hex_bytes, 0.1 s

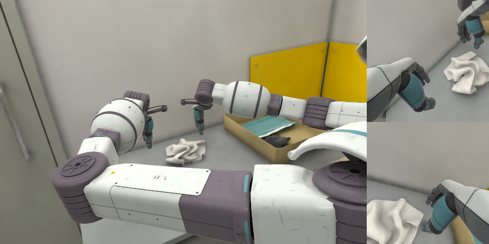R 32 604 1169, -1 100 -1, -5 1 100, 52, tips 21 22 153, 30 94 155, 6 94 155. L -198 564 1008, 0 100 0, 18 0 -98, 50, tips 22 -23 153, 29 -93 155, 6 -93 155. Base. Camera 704, -4 44 90, 100 8 0

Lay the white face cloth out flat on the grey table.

80480C8838008008008EE800800800800800800800800800800800800800800800949800800800800800800800800800800800800
